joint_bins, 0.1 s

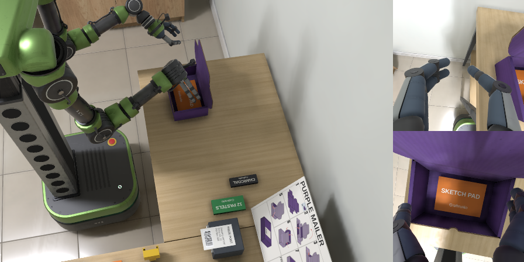R joints -20 6 103 36 -85 93, 535 3 878, 37 6 -93, 23 -97 3, 126, tips 0 -95 133, 12 93 134, -12 94 134. L joints 19 -9 110 55 -78 51, 548 252 881, 74 -2 -67, -2 -100 0, 33, tips 0 26 146, 12 -24 146, -12 -24 146. Torso joints 637. Base. Camera 285 -1038 2434, 13 46 -88, 97 -24 2

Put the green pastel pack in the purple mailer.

128 128 128 128 128 128 255 128 128 128 128 128 128 128 128 128 128 128 128 128 128 128 67 128 128 128 128 128 128 128 128 128 128 128 128 128
